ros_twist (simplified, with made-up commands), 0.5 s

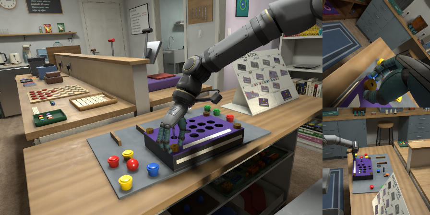R 419 227 83, 1 0 -100, -11 99 0, 30, tips 12 18 104, 20 60 105, 6 60 105. Base. Camera 1 497 358, 82 -47 -31, -51 -86 -6

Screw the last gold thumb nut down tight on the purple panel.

twist: {linear: {x: 0.002, y: -0.001, z: -0.001}, angular: {x: -0.01, y: 0.01, z: 1.05}}
gripper: {position: 0.018}
thumb: {thumb_x: 0.002, thumb_y: 0.011, thumb_z: 0.000}
index: {index_x: 0.000, index_y: -0.014, index_z: 0.000}
middle: {middle_x: 0.000, middle_y: -0.011, middle_z: 0.000}
cmd_vel: {linear: {x: 0.000, y: 0.000}, angular: {z: 0.000}}
